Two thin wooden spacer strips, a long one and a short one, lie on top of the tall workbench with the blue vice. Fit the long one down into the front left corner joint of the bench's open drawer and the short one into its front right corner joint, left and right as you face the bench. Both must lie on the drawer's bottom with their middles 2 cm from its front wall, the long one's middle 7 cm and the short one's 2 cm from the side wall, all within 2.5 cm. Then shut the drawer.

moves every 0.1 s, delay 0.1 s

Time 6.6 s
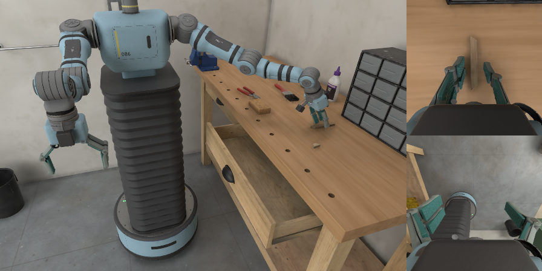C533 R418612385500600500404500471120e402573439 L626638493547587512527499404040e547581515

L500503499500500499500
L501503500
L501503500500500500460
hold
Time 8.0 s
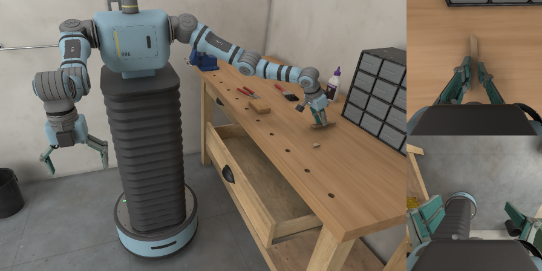C533 R419612385500600500404500471120e402573439 L626634492549586512527498404014e547584520

L495481501
R499500500 L496487501500500499500
L498494501
L500498500
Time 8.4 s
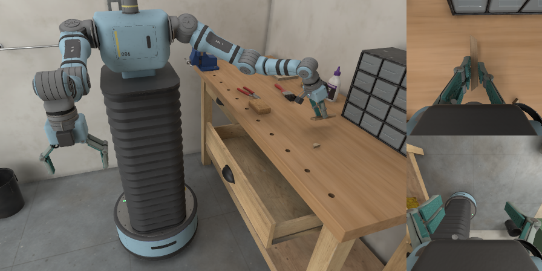C533 R418612385500600500404500471120e402573439 L624628493550586511526497404014e548584523

hold
hold
hold
R500497500e500497500 L499497500e500496500
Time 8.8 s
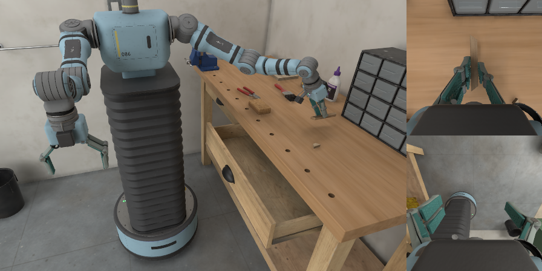C533 R418612385500600500404500471120e402573439 L624627493550586511526497404014e548584524

R500494500e500494500 L500494500e500493500
R500494500e500494500 L500494500e500493500
hold
hold
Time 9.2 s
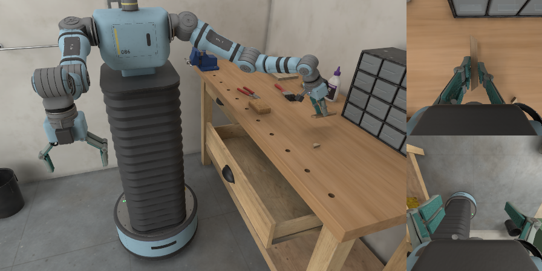C533 R418610385500600500404500471120e402571440 L624625493550586511526497404014e548582524

hold
hold
L490499498498503499500
L478499495496506497500
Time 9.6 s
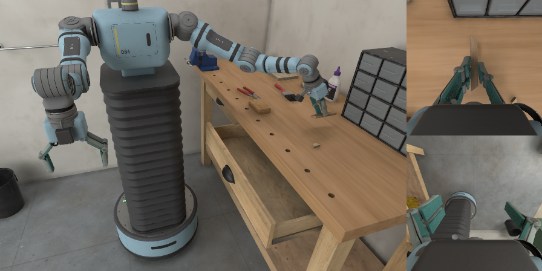C533 R419610385500600500404500471120e402571440 L623625492551586510525496403014e548583526

R499499501 L464502492494510495500
L455505490493512495500
L449507488493514495500
L446507487493515495500
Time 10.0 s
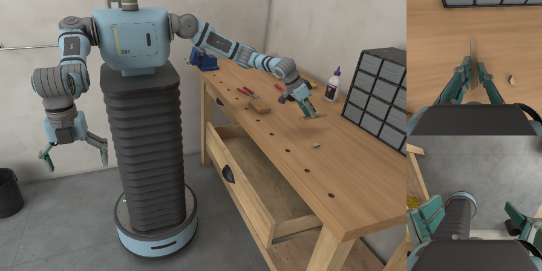C533 R418610385500600500404500471120e402571439 L607626489560580495511486402014e548585543

L446507486494514496500
L447507486494514496500
L447507486493515495500
L446508487494515494500
